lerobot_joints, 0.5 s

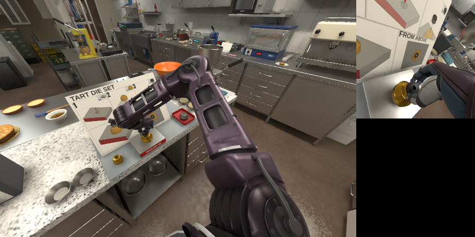R joints 113 35 -132 105 71 -81 131, 521 -217 92, 0 0 -100, 50 -87 0, 22, tips 13 23 104, 21 57 105, 5 58 104, -9 36 47, -19 35 43. Torso joints 681. Base. Head -43 41. Camera 113 -59 531, 56 -51 -65, -68 -73 0
{"j1.pos": 113.2, "j2.pos": 34.7, "j3.pos": -132.0, "j4.pos": 104.8, "j5.pos": 71.5, "j6.pos": -80.7, "j7.pos": 130.6, "grip.pos": 27, "thumb_x.pos": 12.9, "thumb_y.pos": 22.9, "thumb_z.pos": 104.2, "index_x.pos": 20.7, "index_y.pos": 57.4, "index_z.pos": 105.2, "middle_x.pos": 5.5, "middle_y.pos": 57.7, "middle_z.pos": 104.5, "ring_x.pos": -8.7, "ring_y.pos": 36.3, "ring_z.pos": 47.2, "little_x.pos": -18.8, "little_y.pos": 34.7, "little_z.pos": 42.8, "t1.pos": 681.0, "forward.pos": 0.0, "left.pos": 0.0, "turn_left.pos": 0.0, "pan.pos": -42.7, "tilt.pos": 40.8}

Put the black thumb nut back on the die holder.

{"j1.pos": 119.9, "j2.pos": 30.7, "j3.pos": -143.2, "j4.pos": 107.1, "j5.pos": 72.2, "j6.pos": -69.8, "j7.pos": 130.2, "grip.pos": 39, "thumb_x.pos": 13.6, "thumb_y.pos": 18.0, "thumb_z.pos": 104.5, "index_x.pos": 20.4, "index_y.pos": 63.0, "index_z.pos": 104.9, "middle_x.pos": 5.5, "middle_y.pos": 62.3, "middle_z.pos": 104.5, "ring_x.pos": -8.8, "ring_y.pos": 36.5, "ring_z.pos": 47.6, "little_x.pos": -18.5, "little_y.pos": 34.7, "little_z.pos": 42.7, "t1.pos": 682.2, "forward.pos": -0.1, "left.pos": -0.1, "turn_left.pos": 0.0, "pan.pos": -42.7, "tilt.pos": 40.8}
